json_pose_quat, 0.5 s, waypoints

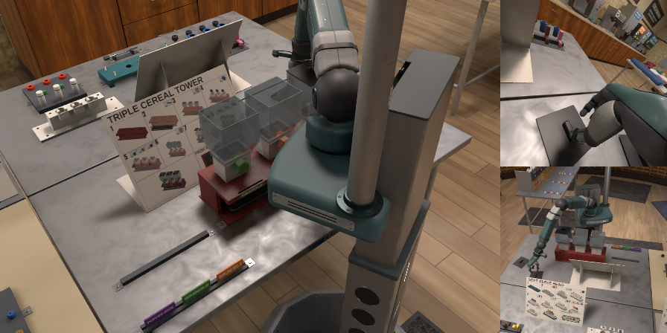R 463 -553 883, 16 7 -98, 33 -94 -2, 17, tips 15 25 124, 15 69 125, 7 43 74. Base. Camera -217 823 1811, 40 -63 -66, -86 -51 -4
{"arm": {"position": [0.463, -0.553, 0.883], "rotation": [0.024, -0.982, -0.165, -0.084], "gripper": 0.017, "thumb": [0.015, 0.025, 0.124], "index": [0.015, 0.069, 0.125], "middle": [0.007, 0.043, 0.074]}, "base": [0.000, 0.000, 0.000]}

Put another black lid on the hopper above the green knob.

{"arm": {"position": [0.464, -0.552, 0.832], "rotation": [0.023, -0.982, -0.165, -0.084], "gripper": 0.016, "middle": [0.006, 0.043, 0.074]}}
